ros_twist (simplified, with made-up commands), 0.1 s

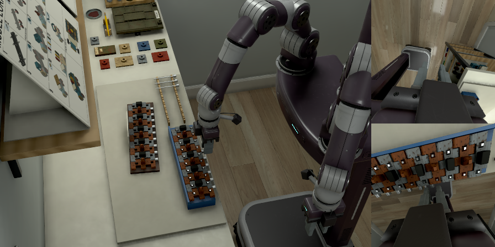R 419 10 65, 1 0 -100, -2 -100 0, 18. L 222 419 144, 0 -1 -100, 100 -1 0, 30. Base. Camera 721 1076 1331, -15 -68 -72, -98 21 0

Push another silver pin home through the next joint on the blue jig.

right_twist: {linear: {x: -0.016, y: -0.039, z: 0.049}, angular: {x: 0.00, y: 0.00, z: 0.00}}
right_gripper: {position: 0.018}
left_twist: {linear: {x: -0.004, y: 0.002, z: 0.000}, angular: {x: 0.00, y: 0.00, z: 0.00}}
left_gripper: {position: 0.030}
cmd_vel: {linear: {x: 0.000, y: 0.000}, angular: {z: 0.00}}
